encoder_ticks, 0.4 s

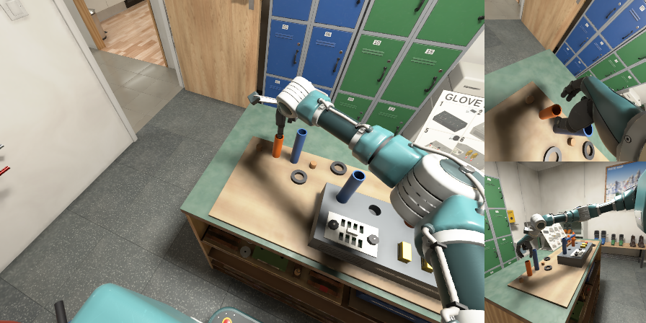R joints 76 5 -85 65 48 -62 52, 670 129 152, -1 0 -100, 97 26 -1, 44, tips 15 17 125, 24 76 126, 6 76 125, -10 40 66, -21 39 59. Torso joints 809. Base. Camera 125 30 663, 56 25 -79, 40 -92 0
2916,2109,1078,2787,2594,1339,2642,44,15,17,125,24,76,126,6,76,125,-10,40,66,-21,39,59,809,0,0,2048

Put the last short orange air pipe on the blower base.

2903,2108,1074,2781,2580,1354,2647,44,15,17,125,24,76,125,6,76,125,-10,40,66,-22,39,59,809,0,0,2048
